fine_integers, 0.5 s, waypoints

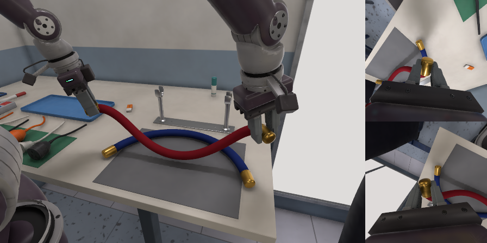R 439 -440 157, 22 -15 -96, -63 73 -26, 26. L 388 12 156, 20 -11 -97, 70 71 6, 26. Camera 36 -452 405, 77 40 -50, 44 -90 -4
43908,-43972,15687,-10503,27798,-3339,2650,38770,1176,15637,11214,26893,-439,2644

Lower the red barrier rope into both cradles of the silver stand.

55472,-45368,21374,-12396,24511,-6547,45,49562,5753,21425,12178,23684,1177,45
